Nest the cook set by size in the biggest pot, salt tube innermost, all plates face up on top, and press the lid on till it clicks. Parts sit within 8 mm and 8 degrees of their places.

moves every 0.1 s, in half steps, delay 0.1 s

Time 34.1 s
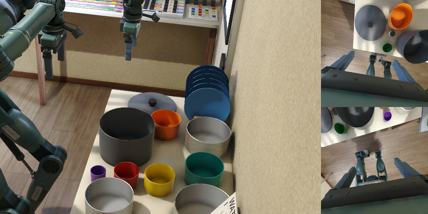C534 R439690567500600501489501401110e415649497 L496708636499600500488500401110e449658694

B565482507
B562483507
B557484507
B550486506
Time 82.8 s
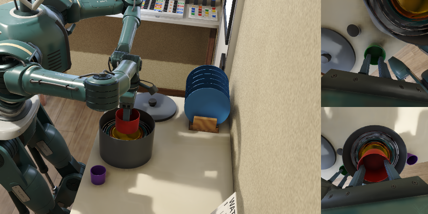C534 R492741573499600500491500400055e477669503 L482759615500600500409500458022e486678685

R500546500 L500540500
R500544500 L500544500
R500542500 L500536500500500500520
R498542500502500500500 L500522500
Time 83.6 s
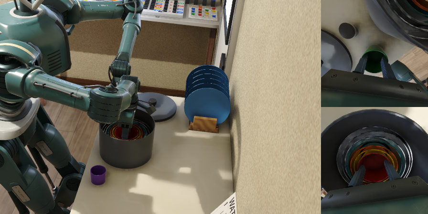C534 R492758573499600501491501400055e478677504 L482768615500600500409500458039e486683684

R500496500500500500488 L500456500
R500486500 L500430500
R500472500 L500410500
R498450496500498500500 L502400496500496500500
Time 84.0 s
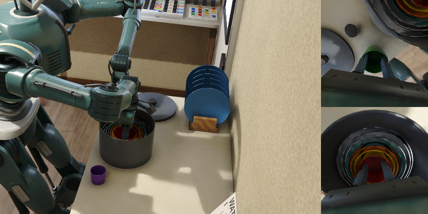C534 R492757573499600501491501400039e478676504 L482757615500600500409500458039e485676686

R495432490500494500500 L504402492500490500500e492442504
R489430475500482500500 L503414486500478500500
R480438459500470500469 L505428480500468502500
R473450445498464500500 L508440468500464502500
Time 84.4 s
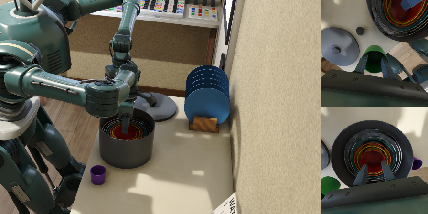C534 R490745571499600501497501400039e476670500 L482740613501600500413500451039e484667687

R469460438498462500500 L510446459500462500500
R466470430500462500500 L511454451500462500500
R464478428500462500500e440488429 L513462445500462500500
R464488428500464500500e439496437 L515474439500462500500
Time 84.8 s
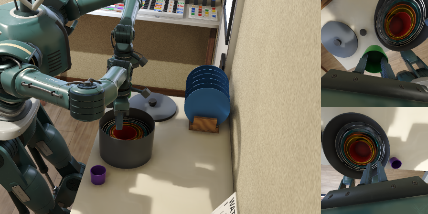C534 R483736556500600501527501404007e463666484 L485728604500600500432500427039e487660677

R464496428498464500500e435502437 L517480437500462500500
R464512430498464500500 L515488435500462500500
R466528434500462500500 L515494433500462500500
R471548445500462502500 L515500433498462500500
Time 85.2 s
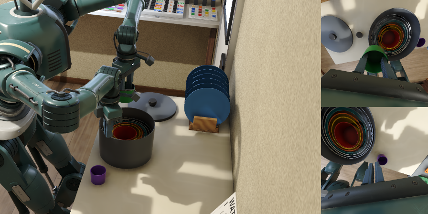C534 R476735543500600500548500412006e453667474 L488724593500600500452500412039e490658667

R478562457500462500500 L517504433498462498500
R487574473498462500500 L515514437500462498500e505498436
R491576482498464500500 L513526445500464500500e503504442
R496568492500468500500 L508542464498472500500
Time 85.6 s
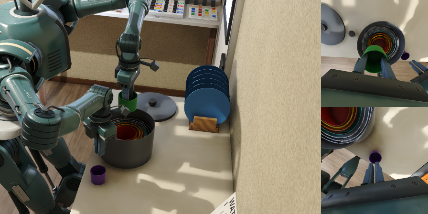C534 R472748534500600500570500429006e444674467 L490725579500600501478500403039e491658653

R498554496502476500500 L503550486498484500500
R500530500500486498500 L500536498
R500510500 L500514500500498500500
hold
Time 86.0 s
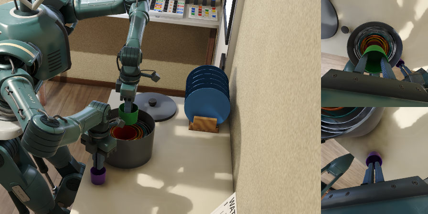C534 R471759533500600500582500443006e445678468 L492734574500600500491500400039e492661647

hold
R507468510500512500534 L504494534
R511436521500522500500e515470511 L508488570
R518420537500530500500e529456520 L509482598
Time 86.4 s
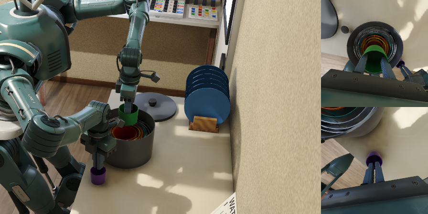C534 R471757533500600500580500440010e445678468 L492733576500600500492500400039e492661649

R523420549500536502500e542458530 L508482606
R527422555500540502500 L510482608
R527424557500540500500 L510482608
R527424561500540500500 L510482610
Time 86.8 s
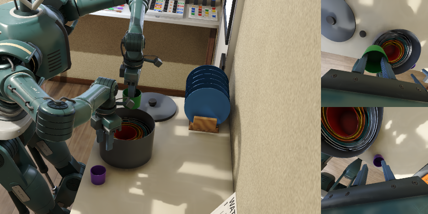C534 R476738544500600500561500420040e455667476 L494729600500600500492500400039e487659676

R529428563500540500500 L508484608e451496599
R532434566500540500500 L510486608e443498597
R534444570500540500500 L510492606e441508589
R536468576500540500500 L507512588
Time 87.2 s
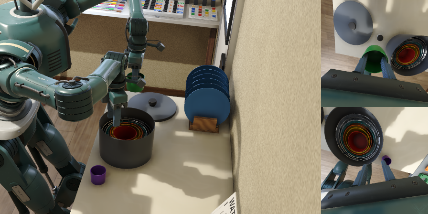C534 R483724557500600500535500406040e465659488 L496726622500600500491500400039e476659697

R536498578500538500500e548482576 L503528564
R527540561500538500500 L504524532
R518572539502538498500
R509582518502534498500 L500498500
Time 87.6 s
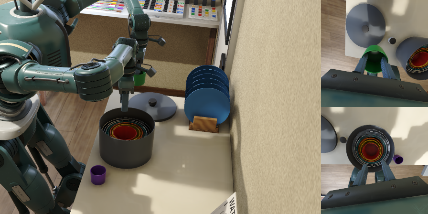C534 R489726571499600499508499400040e474659501 L497730634499600500491500400039e471663703

R502574506502528500500 L500498500
R500566502500516500500
R500566500
R498562500e508528508
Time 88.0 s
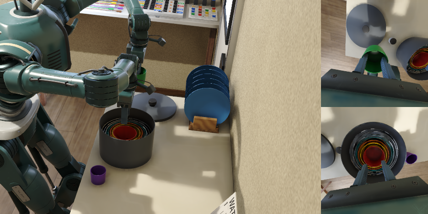C534 R490741573500600500491499400040e477667503 L497730634500600500492500400039e471663703

R498558500e506522504
R498550500
R500544500
R500536500
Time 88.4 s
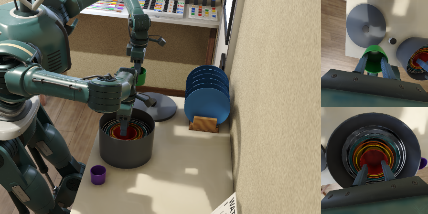C534 R490753573500600499491499400040e478672505 L497730634500600500492500400039e471663703

R500530500502500500520
R500518500
R500510500
hold
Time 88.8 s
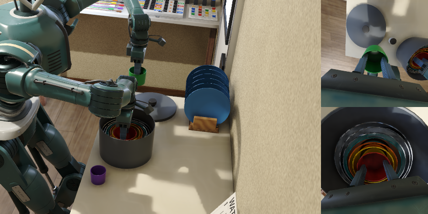C534 R490758573500600500491500400052e478675505 L497730634500600500492500400039e471663703

R500502500
hold
R502500500
R506498500
R512500497
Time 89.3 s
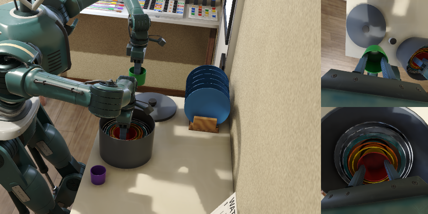C534 R490758573500600500491500400055e478675505 L497730634500600500492500400039e471663703

R510502499
R504504500500500500490
R500504500500500500490
R500500500500500500490
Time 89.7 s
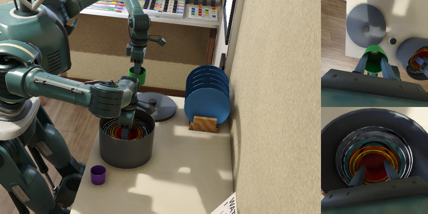C534 R492759572500600500491500400045e478675505 L497730634500600500492500400039e471663703

R500492500
R500484500500500500466
R500470500
R500454498500498500500
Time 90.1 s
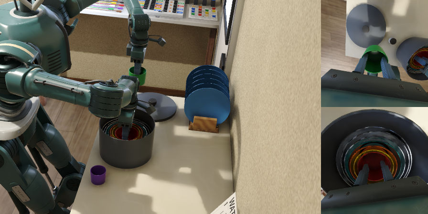C534 R491756573500600500491500400026e478673505 L497730634500600500492500400039e471663703

R493434484500490500500
R486422471500480500500
R475422451498470500500
R469428438498464500500
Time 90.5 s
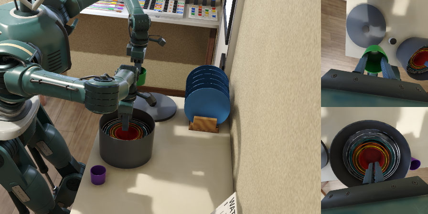C534 R489742569500600500501500400005e473665497 L497730634500600500492500400039e471663703

R464434430500460500500e442466429
R464442424500460500500e434474427
R460454418498460500500e426486424
R460466420498464502500e424498430
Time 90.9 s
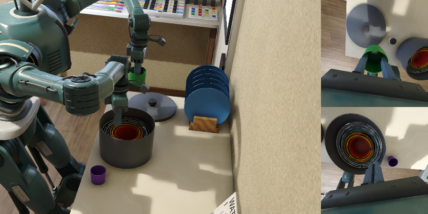C534 R482729554501600500529500404005e459660481 L497730634500600500492500400039e471663703

R473482449500476502500
R491494480
R500500498
hold
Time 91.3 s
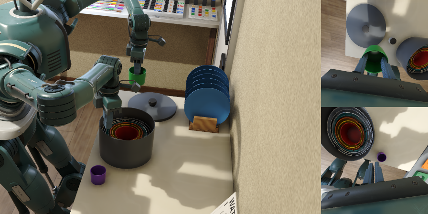C534 R477726545500600501543501410005e452660475 L496730634500600500492500400039e471663703

R500502500
R489516479500490500500
R475536449500474500500
R471562441500462500500
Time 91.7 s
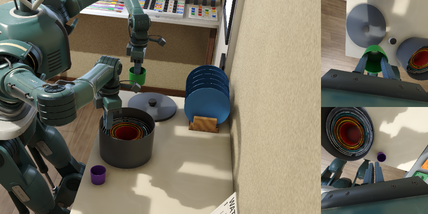C534 R476728542500600500547500412005e448663471 L497730634500600500492500400039e471663703

R476582453500460500500
R485594473500460500500e483540485
R491598484500460500500e502534498
R496590492500464500500
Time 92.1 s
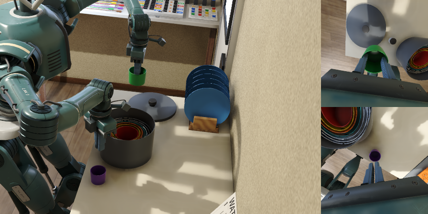C534 R471745533500600500570500429005e443672467 L497730634500600500492500400039e471663703

R498578496500470500500
R498550498500482498500
R498520500500492498500
hold
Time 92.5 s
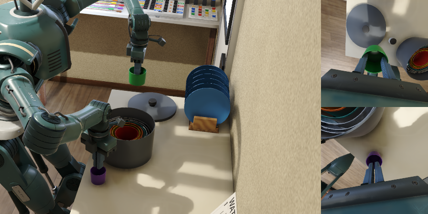C534 R471759532500600500582500442005e445677468 L497730634500600500492500400039e471663703

hold
L496498466
L494496430
L493496402
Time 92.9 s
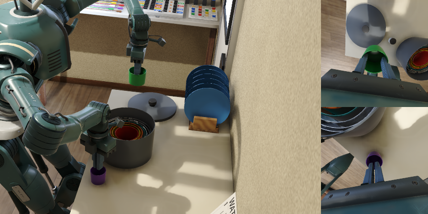C534 R471759533500600500582500443005e445677468 L496730629500600500491500400039e475662698

L490496394e557480407
L488496390e553482397
L490494390500500502500e545484396
L490494388
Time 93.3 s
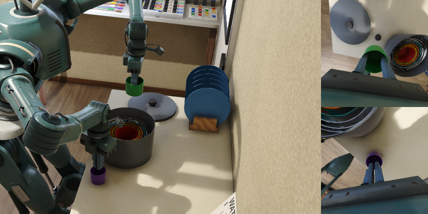C534 R471759532500600500582500443005e445677468 L494729608499600501492501400039e486658677

L490494390
L488500390
L490508394
L493524414
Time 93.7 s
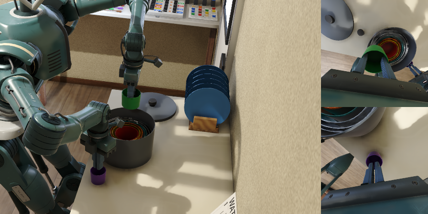C534 R471759532500600500582500443005e445677468 L492728585498600501492501400039e492659655

L495534440
L498526470
L499510490
L500500500500500500500
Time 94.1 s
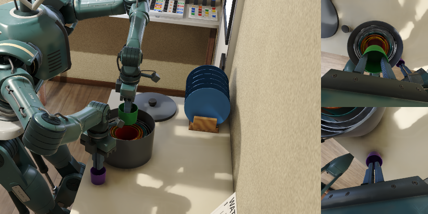C534 R471759532500600500582500443005e445677468 L491733574498600501492501400039e492662647

hold
hold
L500528500
R500504500 L500554500
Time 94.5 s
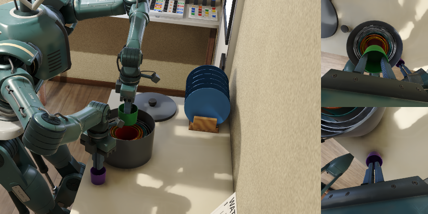C534 R471759532500600500582500443005e445677468 L491735574498600501492501400039e493663646

R502522500 L500568500e505530490
R500540500 L500562500e503526490
R498544500 L500552500
R498536502500500500520 L500544500
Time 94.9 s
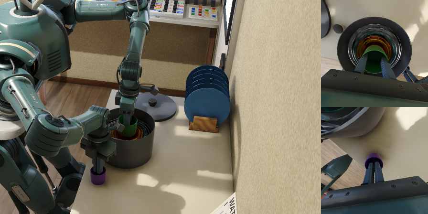C534 R471765532500600500582500443005e446679469 L491747574498600501491501400039e493667645

R500520502 L500540500
R500510500 L500542500
R500502500 L500542500
R500496500 L500540500
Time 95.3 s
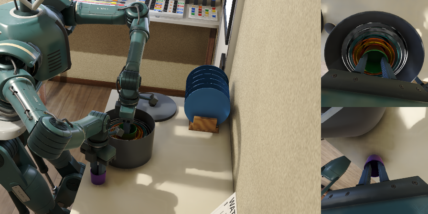C534 R471768533500600500582499443021e448681470 L491757574498600501491501400039e494674643

R500480500 L500526500
R502456498 L500514500500500500490
R502430498 L500502500500500500490
R502410500 L500496500500500500489
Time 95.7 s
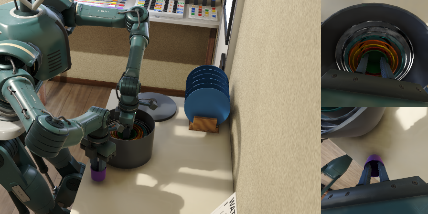C534 R471760532500600500582500443021e445678468 L491761574498600501491501400029e494676642

R502400504500504500500e482454493 L500484500
R504400508500510500500e490452501 L500472502
R507414516500522502500 L502450506500498500500
R511428521500532502500 L505434512500494500500
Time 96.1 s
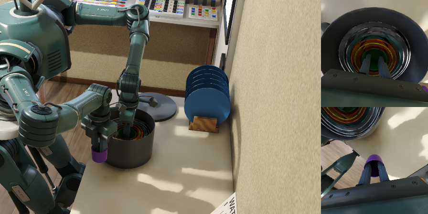C534 R471742534501600500579500439021e442670467 L491756574498600501492501400023e494674643

R518438531498538500500 L510426532500482500500
R522446541498538500500 L515432553500470500529
R525456549500538500500 L520440571500464500500
R529464555500540500500 L522452581500462500500
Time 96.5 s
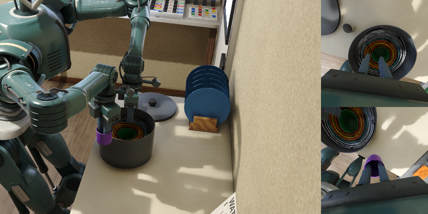C534 R475729541500600500560500420021e448664471 L493742582498600500507501400030e493666651

R531474558500540500500e553468551 L524462585500462500500e480468583
R533482562500538500500e553470555 L525468587500464500500
R533490562500538500500e551478557 L525472589500464500500
R531494564502538500500e547484560 L525478591502462500500
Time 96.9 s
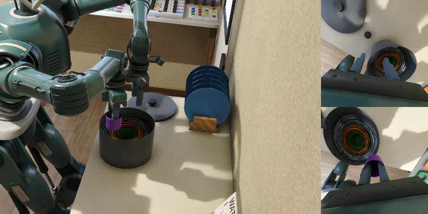C534 R483724555500600499532499405021e461656485 L499733602499600500536500407052e488659674

R531498564502538500500 L525490593502462500500
R533504562500538498500 L525502591500464500500
R531514560500538498500 L525524587500464498500
R529526555502536500500 L522546575500464498500
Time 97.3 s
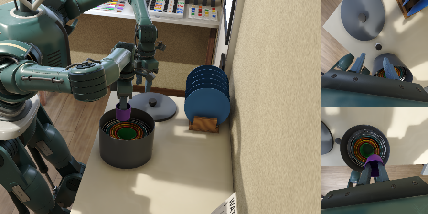C534 R489725568500600499505499400021e470655498 L504734621499600499560500420052e481660690

R518542535502526500500 L515568557502462500500
R507552516500516500500 L510580538500464500500
R500536502 L505578520500468500500e504530504
R502514500 L502564508500476498500e510522491
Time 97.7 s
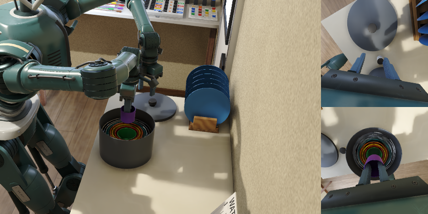C534 R492733573499600499491499400021e474658503 L506747629499600500576500436052e479666695

L500536502500486498500
L500514500
hold
hold
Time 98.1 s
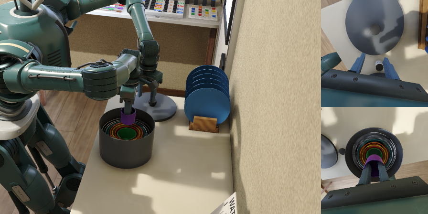C534 R492733573500600500491500400021e475659503 L506754630500600499582500443052e480669694

R498524500
R498550502502500502500
R498564502e510530507
R502560500
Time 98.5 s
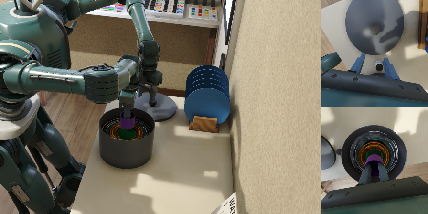C534 R492742573499600500491500400021e476663504 L506754630500600500582500443052e480669694

R500552500
R498544500
R500538500
R500538500
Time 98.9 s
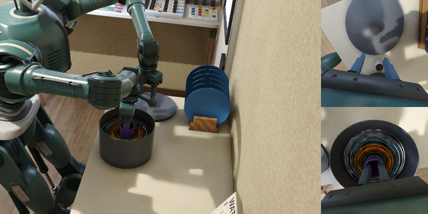C534 R492752573499600500491500400021e478669505 L506754630500600499582500443052e480669694

R500538502
R500536500
R500526500
R500514500500500500490
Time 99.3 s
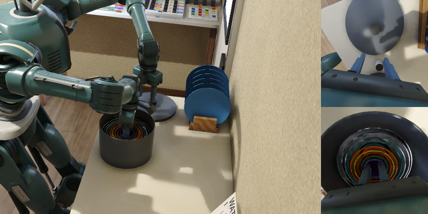C534 R492759573499600500491500400021e479673507 L506754630500600499582500443052e480669694

R500502500500500500490
R500498500500500500490
R500486500500500500496
R500472498
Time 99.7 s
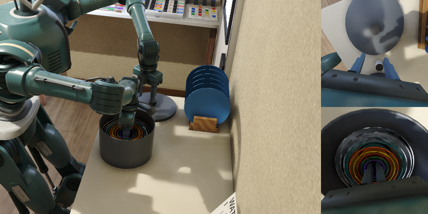C534 R492759573499600500491500400006e479673507 L506754630500600499582500443052e480669694

R500452496
R497434488e485454479 L500500496
R492426464 L499504472
R487426441 L495510444
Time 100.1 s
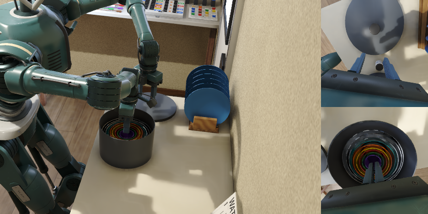C534 R491748571499600500491500400005e477667504 L506754629500600499582500443052e480669694

R484438421 L494518424
R481448413 L494526420
R479458407 L495534436
R479464403 L496538458500500500500
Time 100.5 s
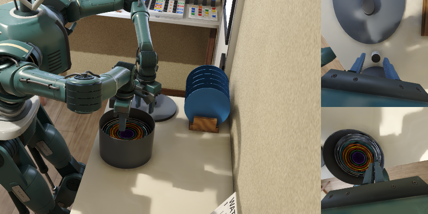C534 R487734552499600501492501400005e462660484 L505759613500600500582500443052e488673679

R479470401e416500426 L497526480
R479474401498500500500e410502431
R479480401 L500500500
R479486403 L500500500
